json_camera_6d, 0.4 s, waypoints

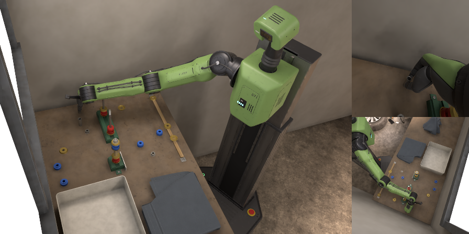R -464 -49 1716, -32 66 68, -12 -74 66, 2, tips 15 34 124, 16 59 126, 6 44 70, -10 40 62. Base. Camera 2109, 11 -68 -73
{"arm": {"position": [-0.464, -0.049, 1.716], "rotation": [-0.941, -0.125, -0.315, -0.124, -0.738, 0.664], "gripper": 0.002, "thumb": [0.015, 0.034, 0.124], "index": [0.016, 0.059, 0.126], "middle": [0.006, 0.044, 0.070], "ring": [-0.010, 0.040, 0.062]}, "base": [0.000, 0.000, 0.000]}

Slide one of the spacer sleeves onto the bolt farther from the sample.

{"arm": {"position": [-0.469, -0.023, 1.639], "rotation": [-0.879, 0.053, -0.474, -0.374, -0.693, 0.616], "gripper": 0.000, "thumb": [0.016, 0.046, 0.121], "index": [0.018, 0.047, 0.122], "middle": [0.007, 0.044, 0.065], "ring": [-0.010, 0.041, 0.058]}, "base": [0.000, 0.000, 0.000]}
